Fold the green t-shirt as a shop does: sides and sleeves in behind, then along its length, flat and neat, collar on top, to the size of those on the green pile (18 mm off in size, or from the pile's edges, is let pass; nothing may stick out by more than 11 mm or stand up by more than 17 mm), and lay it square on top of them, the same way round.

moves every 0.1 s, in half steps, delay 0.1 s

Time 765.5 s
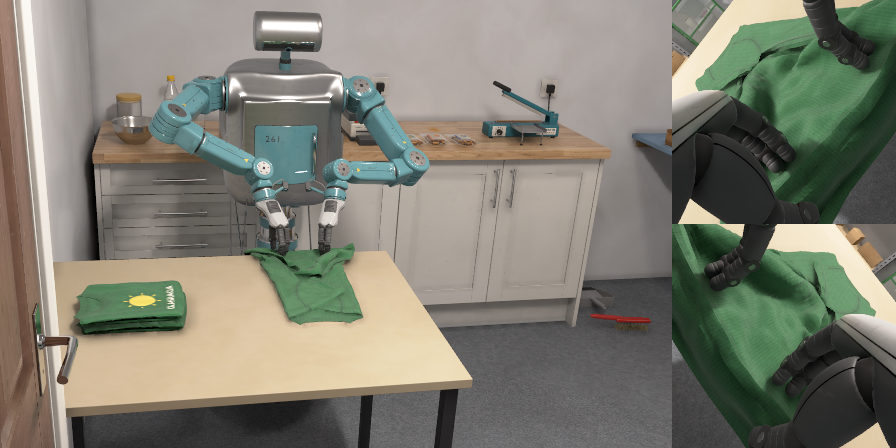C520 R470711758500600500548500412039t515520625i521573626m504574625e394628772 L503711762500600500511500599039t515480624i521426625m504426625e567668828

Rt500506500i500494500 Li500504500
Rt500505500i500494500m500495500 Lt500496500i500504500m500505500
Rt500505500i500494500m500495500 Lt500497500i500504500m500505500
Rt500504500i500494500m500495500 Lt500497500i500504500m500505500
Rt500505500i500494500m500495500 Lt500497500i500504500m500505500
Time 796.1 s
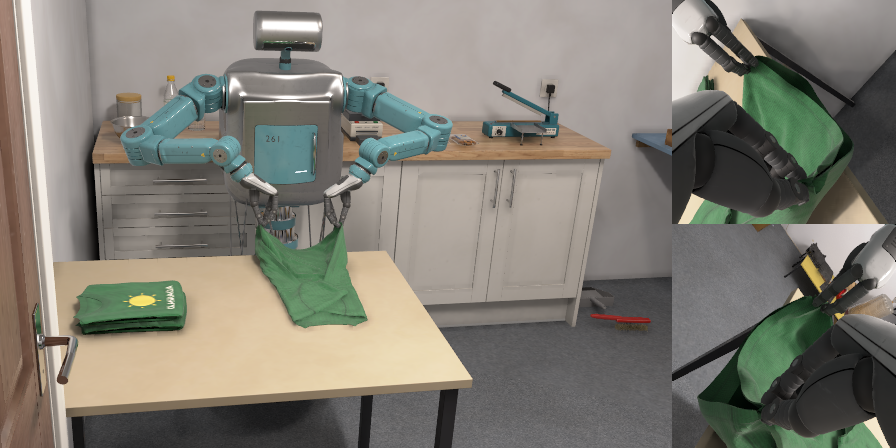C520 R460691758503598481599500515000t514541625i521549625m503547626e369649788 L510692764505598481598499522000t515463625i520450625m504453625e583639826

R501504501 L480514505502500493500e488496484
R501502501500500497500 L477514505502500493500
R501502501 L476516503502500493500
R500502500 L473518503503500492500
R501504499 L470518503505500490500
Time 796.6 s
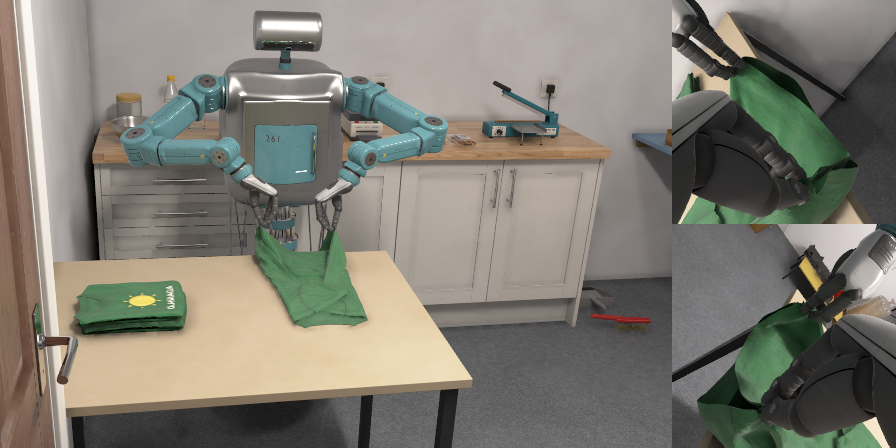C520 R460692758504598481599499515000t514541625i521549625m503547626e369650788 L505697765512598483597492522000t515463625i520450625m504453625e578640821

R501504501 L469516502503500489500
R501504501500502497500 L469516502503500489500
R501504501 L470518500505500490500
R500504500500500497500 L472520499506500489500
L475520499507498490500
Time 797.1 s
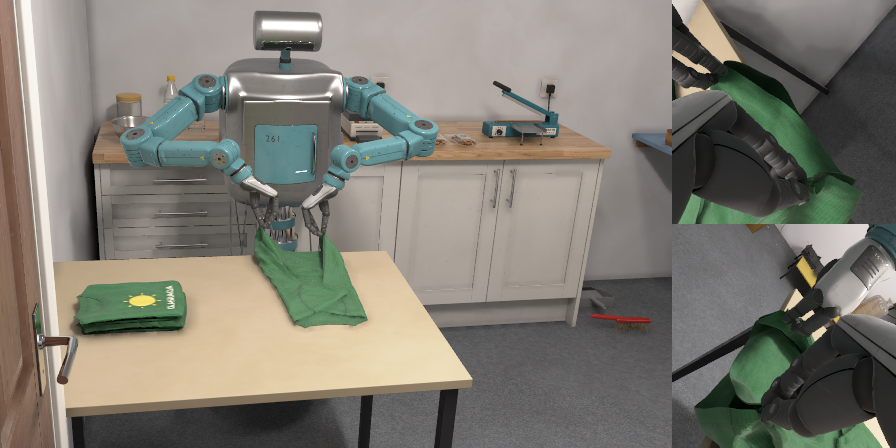C520 R461693758506598481599497514000t514540625i521549625m503547626e369650789 L497701766521597487596482521000t515463625i520450625m504453625e570641814

R500504500 L479520501507498490500
R503504500500500497500 L482520501507498490500
L486522499507498490500
R500502500 L489520500509498492500
R500502500 L492520500509498495500
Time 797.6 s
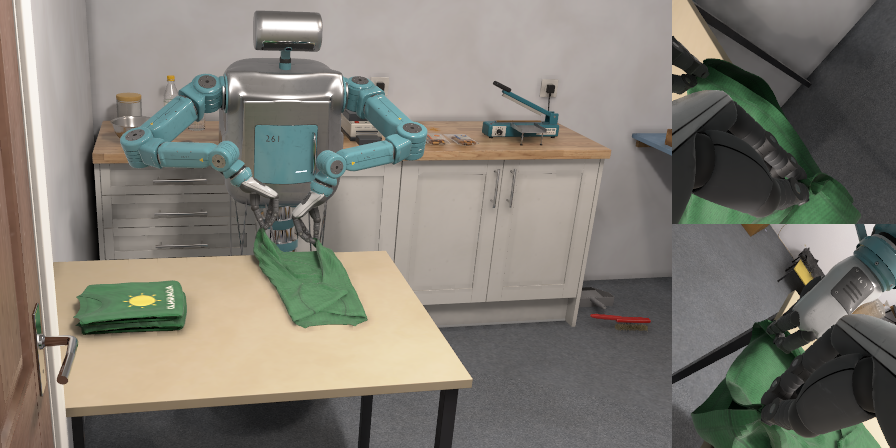C520 R461694758507598481599496515000t514540625i521549625m503547626e369651789 L493707766530595494594472521000t515463625i520450625m504453625e562642809

L493516498507498496500
R501502501 L496514498507500496500
L497508500
L499504501501500499500
hold
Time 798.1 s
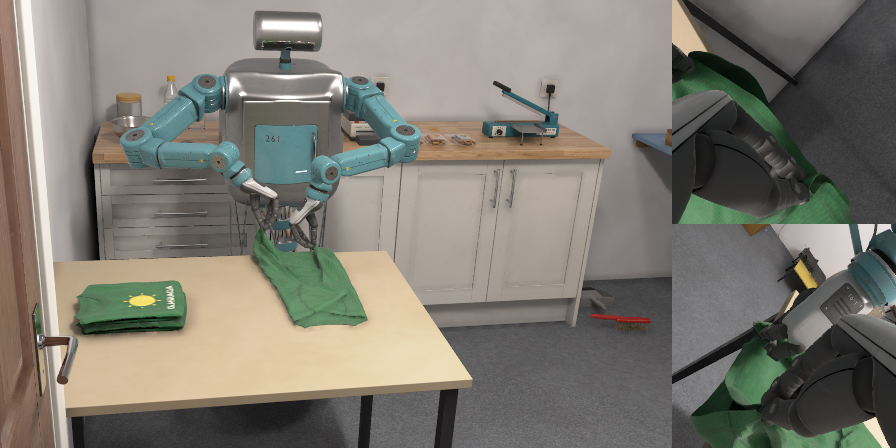C520 R461694758507598481599496515000t514540625i521549625m503547626e369651789 L492710766532595499593468520000t515463625i520450625m504453625e558643807

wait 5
L499500499500500503500t503478492i499513495m501505497
L496500498498500504500t502491496i501498500m501495499
L493500498498500507500t501506499i501487501m500483500
L493500498498500507500t500512499i501483500m500478501
L496500498498500507500t500515500i500482500m500485500
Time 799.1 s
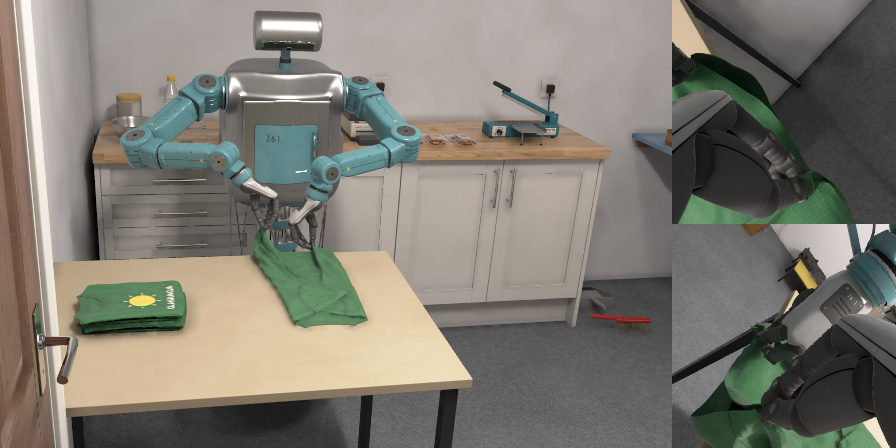C520 R461694758507598481599496515000t514540625i521549625m503547626e369651789 L491710766529596498594472521006t515464624i521443626m504442625e559644808

L497498500498500507500t500509500i500491499
L497494500497500508500t500503500
L499488501497500511500
L499482501498500513500i500501500e521494508
Re497494497 L500476503498500513500
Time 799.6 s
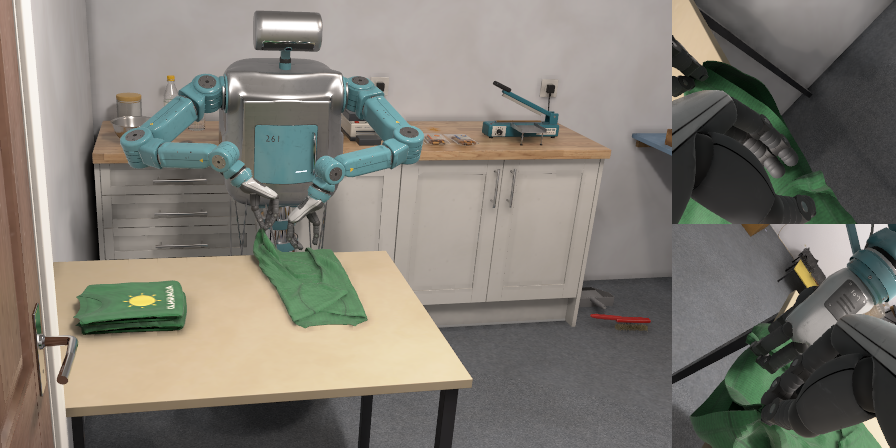C520 R461694758507598481599495515000t514540625i521549625m503547626e369651789 L490708766521598496596480521029t515475624i521431625m504432625e562645810

L500472503498498513500
L503470503497494514500
L507474507497488514500
L514474509498484513500
R504500502 L521472514498482513500
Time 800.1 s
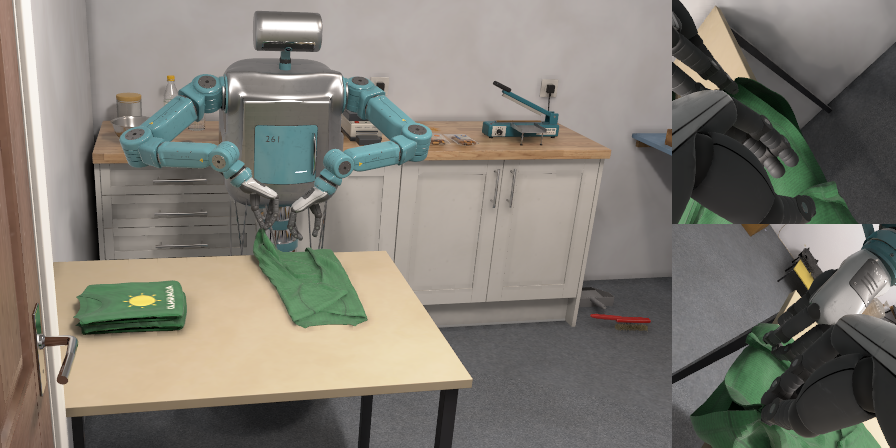C520 R461694758507598481599495515000t514540625i521549625m503547626e368651789 L490701767510599495596492527028t515475624i521432625m504431625e569644814

R508500506500500503500 L526470517498480513500
R512500508498500504500 L530472518498480513500
R514502509500500506500 L530476518498480513500
R515502508500500506500 L528478515497478511500
R517502509498500507500 L526482514495474510500
